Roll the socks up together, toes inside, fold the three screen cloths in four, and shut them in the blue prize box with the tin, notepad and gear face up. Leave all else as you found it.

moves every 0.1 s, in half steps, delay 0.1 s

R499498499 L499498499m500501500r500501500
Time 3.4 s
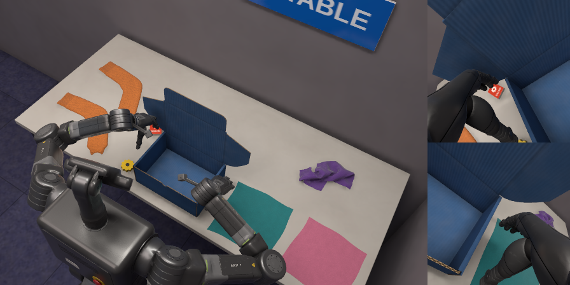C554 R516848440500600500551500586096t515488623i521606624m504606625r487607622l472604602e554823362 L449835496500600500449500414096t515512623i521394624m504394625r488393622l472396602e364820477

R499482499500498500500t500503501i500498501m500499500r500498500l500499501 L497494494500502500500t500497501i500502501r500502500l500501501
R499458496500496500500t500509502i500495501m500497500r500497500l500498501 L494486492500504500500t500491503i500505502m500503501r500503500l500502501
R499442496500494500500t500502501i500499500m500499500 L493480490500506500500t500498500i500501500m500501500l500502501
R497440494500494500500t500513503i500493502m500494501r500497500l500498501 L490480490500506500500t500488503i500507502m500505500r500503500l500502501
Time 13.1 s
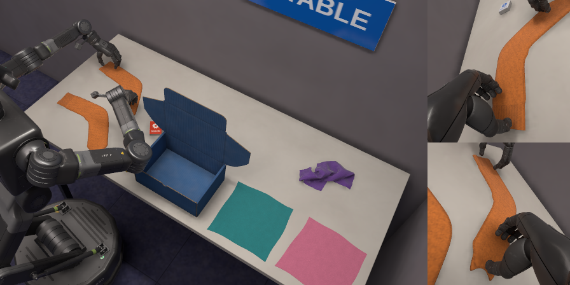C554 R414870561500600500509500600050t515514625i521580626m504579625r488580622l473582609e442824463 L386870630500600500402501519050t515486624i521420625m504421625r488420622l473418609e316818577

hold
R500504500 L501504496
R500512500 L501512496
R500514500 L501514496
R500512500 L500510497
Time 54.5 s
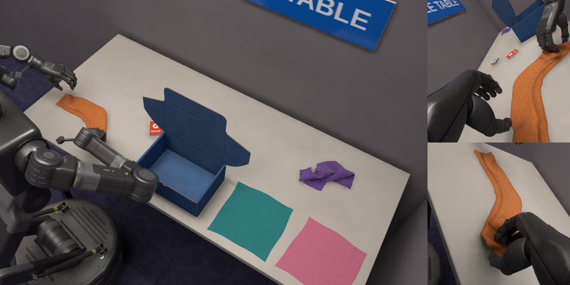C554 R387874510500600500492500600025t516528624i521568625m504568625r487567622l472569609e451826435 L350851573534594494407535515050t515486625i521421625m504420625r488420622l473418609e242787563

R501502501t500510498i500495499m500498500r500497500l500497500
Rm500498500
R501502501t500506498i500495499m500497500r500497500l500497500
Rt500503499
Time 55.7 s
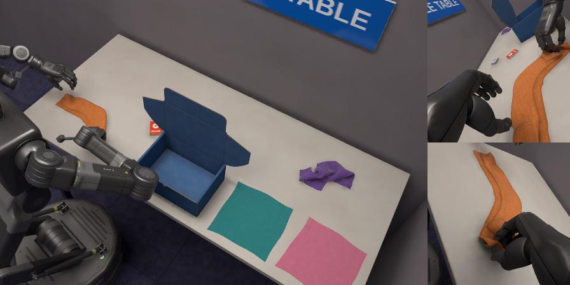C554 R387874511500600500492500600003t516541621i521558624m504560624r487558622l473560609e451826436 L350851573534594494407535515050t515486625i521421625m504420625r488420622l473418609e242787563

Rt500502500l500499500
hold
Rl500499500
Rt500502499i500497500m500499500r500499500
Rl500499500
Rt500502499m500498500l500499500
R501494501496500499500t500503499r500499500 L499498501
R500484506489500500500l500499500e503480534 L494498506
R500476511483500500500i499497499 L489498508
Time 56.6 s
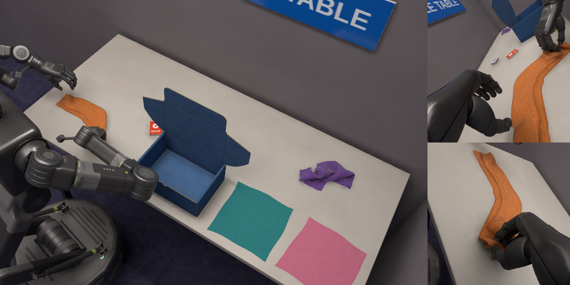C554 R387874511500600498492502600002t516541622i521558624m504558624r487556622l472558609e451825439 L350851573534594494407535515050t515486625i521421625m504420625r488420622l473418609e242786563

R501472513482500499500 L487498510
R500474514480500497500 L489498508
R500476517479500499500 L490498507
R500480520479500499500 L489498508
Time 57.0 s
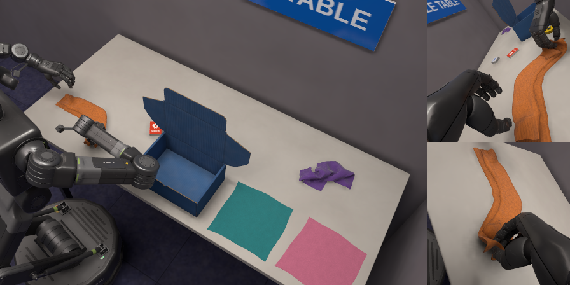C554 R386869514501599484492516598002t515541622i520557624m504558624r487556622l472558609e451819450 L347851575534594494407535515050t515486625i521421625m504420625r488420622l473418609e242783562

R500482523482500499500t501504499 L489498508
R500482528482500499500 L489498508
R499482533482500499500m500499500 L489498508
R497484537482500499500r500499500l500499500 L489498508
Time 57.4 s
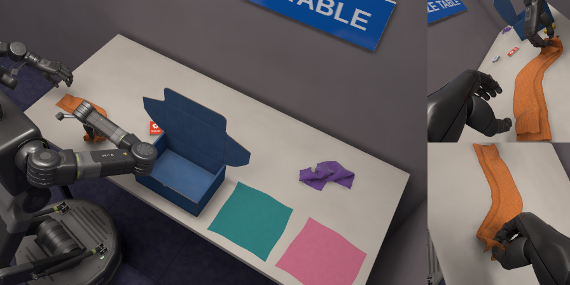C554 R386865518502596471492529595001t515542622i520557624m504558624r487556622l472558609e448815460 L344851577534594494407535515050t515486625i521421625m504420625r488420622l473418609e241781561

R499486538482500499500 L489500508
R499490538482500499500i500496499 L489498508
R499492538482500499500 L490498507
R497494537483500497500m500499500 L493498504
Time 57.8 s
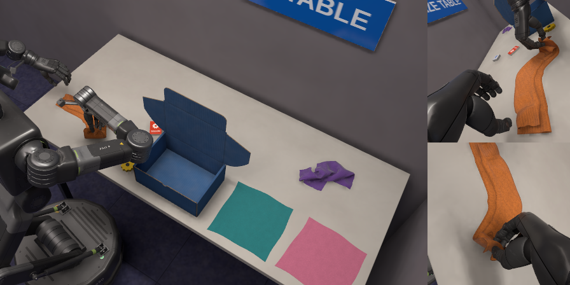C554 R385863526503591458492542590001t515541622i521557624m504558624r487555622l472557609e443812471 L342851579534594494407535515050t515486625i521421625m504420625r488420622l473418609e241779561

R499498533487500499500 L493498504
R497502531490500499500t501505499 L493498504
R499506530492500500500r500499500 L494498503
R500510531492500500500m500499500l500499500 L494498503
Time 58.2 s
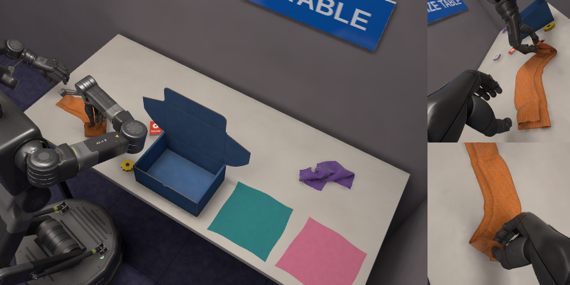C554 R385863533504586449493551586001t515541622i521557624m504557624r487555622l472557609e438811479 L340851581534594494407535515050t515486625i521421625m504420625r488420622l473418609e241779560

R500512531492500500500i500496499 L494498503
R497516531490500499500t501506498i500495499m500498500r500499500 L494498503
R497518531492500497500l500499500 L496498501
R499522530493500499500 L497498503
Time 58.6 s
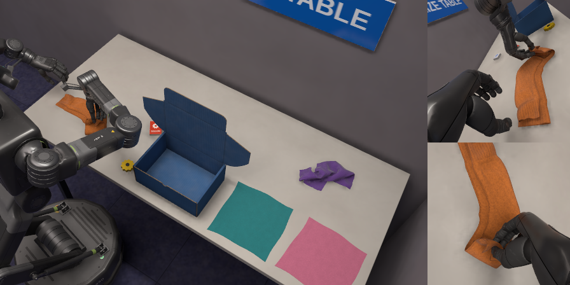C554 R384866540504582443493557582000t515542623i521557625m504557625r487553622l472556609e431811485 L339851582534594494407534515050t515486625i521421625m504420625r488420622l473418609e240778560

R499524530492500500500i500495498m500498499r500499500l500499500 L499496501
R499520521493500499500 L500496500
R499508510496500499500
R501500501
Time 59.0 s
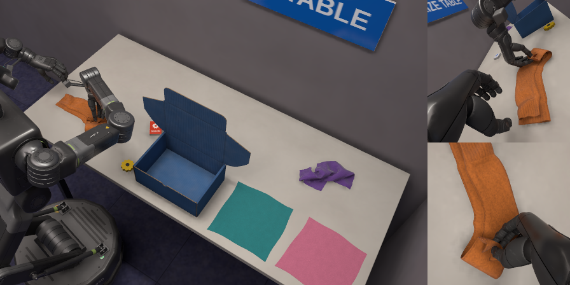C554 R384870545505579438494562578000t516541623i521557625m504556624r487552622l472555609e426812489 L338851582534594494407534515050t515486625i521421625m504420625r488420622l473418609e240778560

hold
hold
R500500508
R499502518
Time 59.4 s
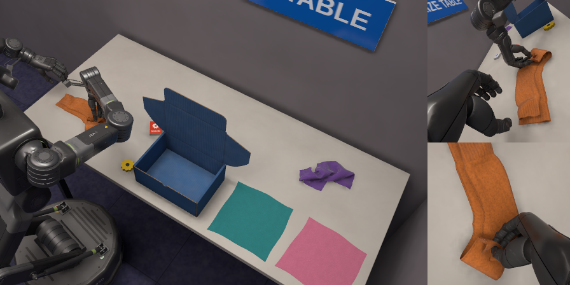C554 R384870545505579438494562578000t516541623i521557625m504556624r487552622l472554609e425812489 L338851582534594494407534515050t515486625i521421625m504420625r488420622l473418609e240778560

R499502521
R499500518503500500500
R499500513510500501500i499495499
R500500506516500501500e514496492
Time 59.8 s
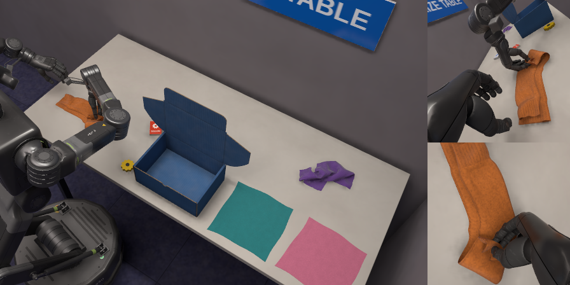C554 R384871550505579439494561579000t516541623i521557625m504556624r487552622l472554609e423812491 L338851582534594494407535515050t515486625i521421625m504420625r488420622l473418609e240778560

R501500501518500501500t500503499i500497499m501500500r500502500l500502500
R500500503520500503500t500497501i500501500m500503501r500506500l500505500
R500502503520500503500t500491501i500505500m500506501r500508500l500508500
R499500501518500501500t500492501i500503500m499504500
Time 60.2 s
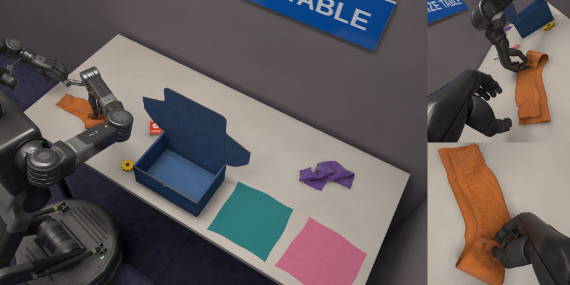C554 R383872551504587450493550586003t515540623i521557625m504558625r487556622l472558609e427812488 L338851582534594494407535515050t515486625i521421625m504420625r488420622l473418609e240778560

R500500500520500500500t500491501i500506500m500505500r500507500l500508500
R500500500521500501500t500496500i500503500m500502500r500504500l500503500
R500500500523500503500t500494500i500506500m500505500r500506500l500506500
R500500500523500503500t500498500i500503500m500503500r500502500l500502500
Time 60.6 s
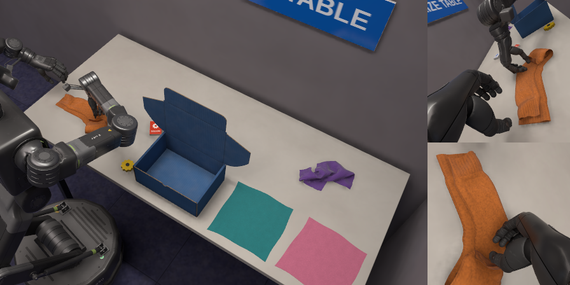C554 R383872552503593463492537593018t515530624i521563625m504563625r487564622l472566609e432814483 L338851582534594494407535515050t515486625i521421625m504420625r488420622l473418609e240778560

R500502500523500503500t500495500i500506500m500506500r500506500l500506500
R501502501523500503500t500497500i500503500m500503500r500503500l500503500
R501500501523500503500t500494500i500507500m500506500r500506500l500506500
R500500500521500501500t500497500m500504500r500502500l500502500
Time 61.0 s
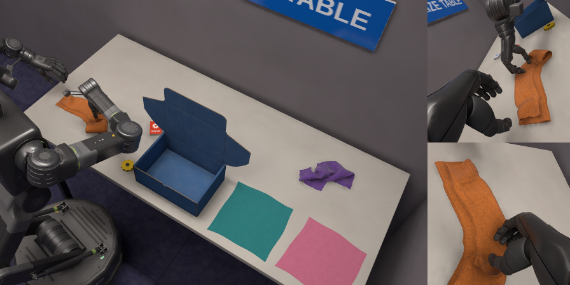C554 R383873554501598479492522597027t515526624i521568625m504568625r487569622l472571609e435817478 L338851582534594494407535515050t515486625i521421625m504420625r488420622l473418609e240778560

R500502500523502500500t500494500i500509500m500506500r500505500l500505500
R500502500521500501500
R500502500514500503500i500506501
hold
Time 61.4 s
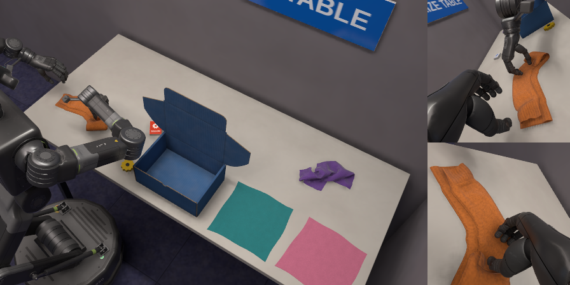C554 R383873554500600493492507599040t515520624i521576625m504574625r487574622l472576609e438820473 L338851582534594494407535515050t515486625i521421625m504420625r488420622l473418609e240778560

Ri500502501
R501498499i500501500
Ri500500501
R501492501t500498500i500502500m500502500r500502500l500502500
R500482506
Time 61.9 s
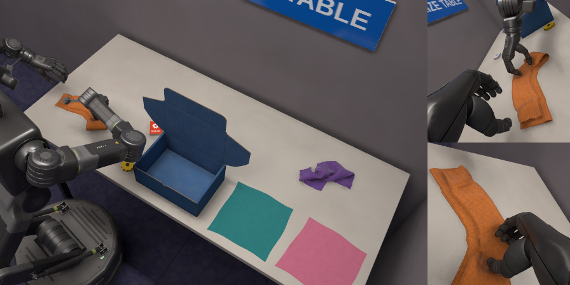C554 R383873555500600494492506600041t515519624i521577626m504575625r487575622l472577609e438820473 L338851582534594494407535515050t515486625i521421625m504420625r488420622l473418609e240778560

R500472508501500499500t500496500i500504499m500504500r500504500l500504500
R501468504i500501499e503478511
R501466496t500495501i500502500m500504501r500505500l500505500
R501464484504500501500t500496500
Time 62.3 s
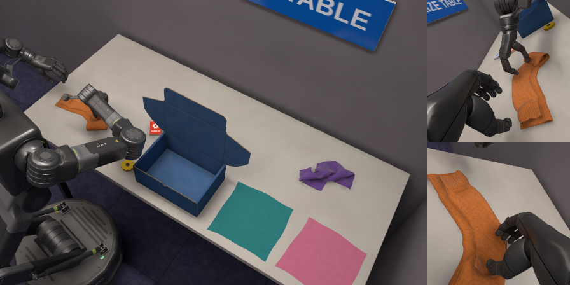C554 R383868556501600495492505600049t515516624i521580625m504579625r487579622l472581609e438817475 L338851582534594494407535515050t515486625i521421625m504420625r488420622l473418609e240778560

R501466473507500501500t500495500i500504500m500505500r500505500l501505500
R503472463507500501500t500496500
R504482459507500501500t500496500i500504500m500504500r500504500l500503500
R504492459507500501500m500503500l500502500
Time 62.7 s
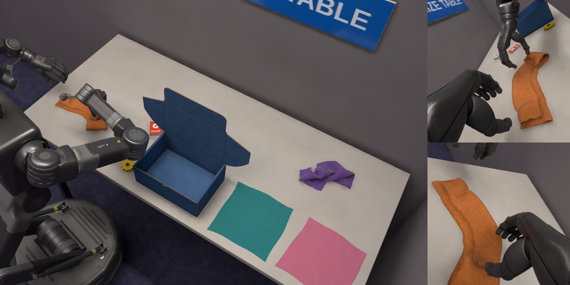C554 R383862551500600499492501600059t515510624i521583625m504584625r487584622l473587609e443816469 L338851582534594494407535515050t515486625i521421625m504420625r488420622l473418609e240778560

R504498459508500500500t500497500i500504500m500503500r500503500l500503500
R504500459508500500500
R504502456507500501500t500496500i500503500m500503500r500504500l500502499
R503502455507500501500i500502500l500502499
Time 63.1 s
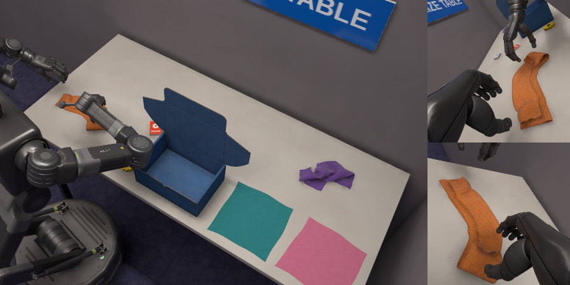C554 R384861543499600505492494600065t515507624i521588625m504587625r487587622l473589609e446819461 L338851582534594494407535515050t515486625i521421625m504420625r488420622l473418609e240778560

R501502462506500500500m500502500
hold
hold
hold
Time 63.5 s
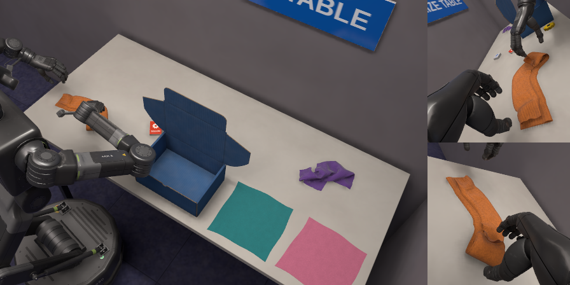C554 R384862537499600509492491599070t515504624i521589625m504589625r487590622l473588610e448820457 L338851582534594494407535515050t515486625i521421625m504420625r488420622l473418609e240778560

R501498499
Rt500503500i500497500m500497500r500497500l499501500
R501500493504498501500t500504500i500498500m500499500
R500504489507496501500t500502500i500498500m500498500r500498500
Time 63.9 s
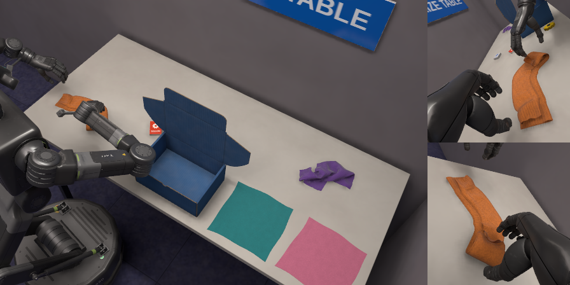C554 R384862537499600509492491599067t515506624i521588625m504588625r487589622l473588610e448820456 L338851582534594494407535515050t515486625i521421625m504420625r488420622l473418609e240778560

R501508487508496500500t500501500i500499500r500496500l500498500
R501508487508496500500t500505500i500496500m500498500r500494500l500495500e506506480
R501510490510496501500t500502500i500498500m500498500r500498500l500501500e503506480
R501510493510496501500t500505500i500495500m500495500r500495500l500497499
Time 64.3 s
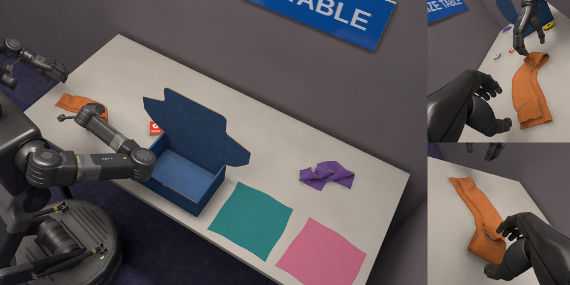C554 R384863535498599515489485598061t515509624i521585625m504586625r487583622l473585610e449822452 L338851582534594494407535515050t515486625i521421625m504420625r488420622l473418609e240778560

R501512493507498501500t500504500i500495500m500495500r500495500
R500514494507498501500t500504500i500495500m500495500l500497499
R500516497t500504500i500495500m500495500r500497500l500496500
R500518500t500504500i500495500m500495500r500497500l500495500
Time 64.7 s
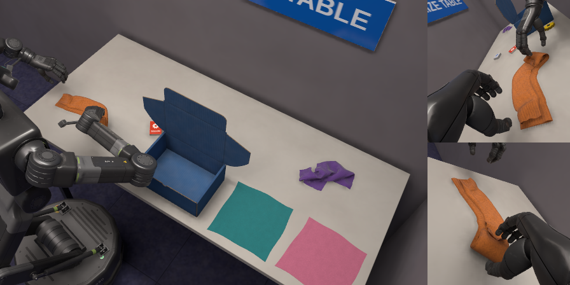C554 R384866534497598520487480597051t515514624i521579625m504581625r487579622l473583609e449825448 L338851582534594494407535515050t515486625i521421625m504420625r488420622l473418609e240778560

R501520501t500504500i500497500m500496500l500496500
R503520503t500503500i500498500m500499500r500495500l500495500
R500516503t500501500m500499500r500499500l500500501
R500512506t500502500i500498500m500499500r500496500l500496500
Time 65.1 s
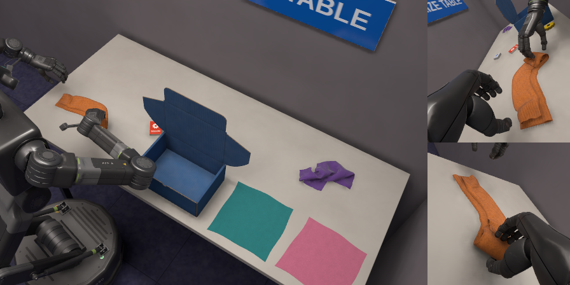C554 R384870535497598520487480597043t515518624i521575625m504576625r487574622l473576609e448827448 L338851582534594494407535515050t515486625i521421625m504420625r488420622l473418609e240778560

R501510507t500501500i500501500r500502500l500502500
R500508508i500501500
R499506510i500501500
R500504511
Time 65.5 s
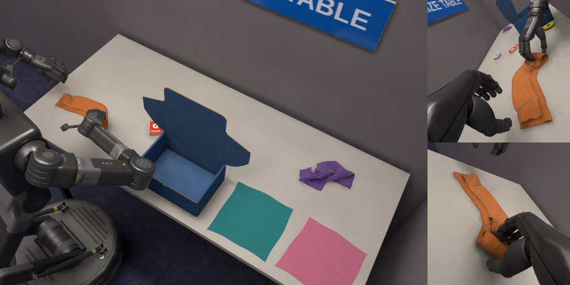C554 R384873537497598520487480597042t515519624i521575625m504575625r487576622l472578609e447828449 L338851582534594494407535515050t515486625i521421625m504420625r488420622l473418609e240778560

R500502508
hold
hold
hold
